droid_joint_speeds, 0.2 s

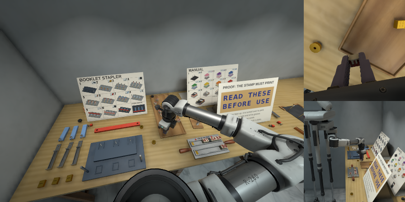R joints 73 95 -96 131 -91 82 0, 598 -49 858, 0 0 -100, 85 -53 0, 19. Torso joints 624. Base. Camera 253 7 1420, 72 6 -69, 8 -100 0

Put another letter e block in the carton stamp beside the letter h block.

[0.59, 0.02, 0.12, 0.00, 0.08, 0.08, -1.46, 1.00, -0.003, 0.000, 0.000, 0.00]
